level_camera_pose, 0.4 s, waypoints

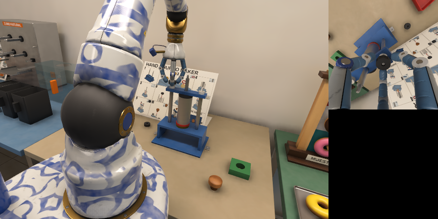R 45 240 763, 0 100 -1, 5 1 100, 37, tips 0 -26 146, 23 13 146, -23 13 146. Base. Camera 511, 2 44 90, 100 -5 0
R511560441500600499505501600037t500500500i500500500m500500500 B500500500

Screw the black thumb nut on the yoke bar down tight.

R512560440500600499420501561037t500501500
